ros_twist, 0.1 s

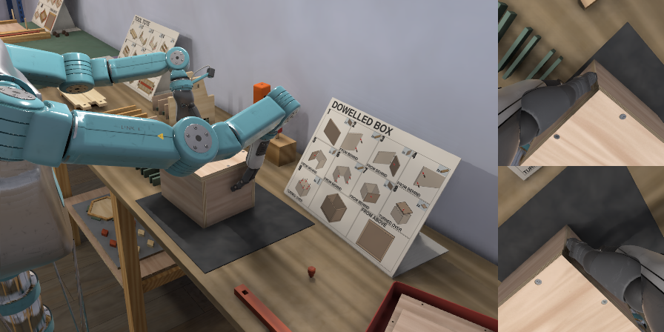R 559 -81 164, -21 91 -37, -12 -40 -91, 25, tips 68 88 86, 30 125 113, 5 133 119. L 553 69 164, -11 -93 -36, 16 -37 91, 26, tips 69 -88 87, 31 -125 113, 5 -133 119. Base. Camera -70 -1002 739, 52 70 -48, 81 -59 1

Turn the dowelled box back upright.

right_twist: {linear: {x: -0.007, y: 0.019, z: 0.000}, angular: {x: 0.03, y: 0.02, z: 0.03}}
right_gripper: {position: 0.023}
right_thumb: {thumb_x: 0.000, thumb_y: 0.000, thumb_z: 0.000}
right_index: {index_x: 0.000, index_y: 0.000, index_z: 0.000}
right_middle: {middle_x: 0.000, middle_y: 0.000, middle_z: 0.000}
left_twist: {linear: {x: -0.003, y: -0.022, z: -0.002}, angular: {x: 0.00, y: 0.00, z: 0.00}}
left_gripper: {position: 0.012}
left_thumb: {thumb_x: 0.000, thumb_y: 0.000, thumb_z: 0.000}
left_index: {index_x: 0.000, index_y: 0.000, index_z: 0.000}
left_middle: {middle_x: 0.000, middle_y: 0.000, middle_z: 0.000}
cmd_vel: {linear: {x: 0.000, y: 0.000}, angular: {z: 0.00}}
